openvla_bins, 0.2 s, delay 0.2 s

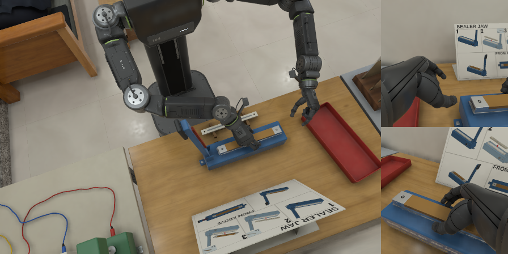R 246 42 1039, 56 17 81, 32 86 -41, 43, tips 13 12 104, 20 68 106, 5 67 105, -8 34 56, -18 33 50. L 401 -30 1001, -41 79 45, -52 -61 60, 27, tips 13 -12 104, 13 -66 106, 5 -37 62, -9 -34 55, -18 -33 50. Base. Camera 1068, -8 -40 -91

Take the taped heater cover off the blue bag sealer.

128 128 128 123 115 134 97 128 130 128 128 126 128 128 126 128 128 128 128 128 128 128 128 128 128 128 128 128 86 128 128 128 128 128 128 128 128 128 128 128 128 128 128 128 128 128 128
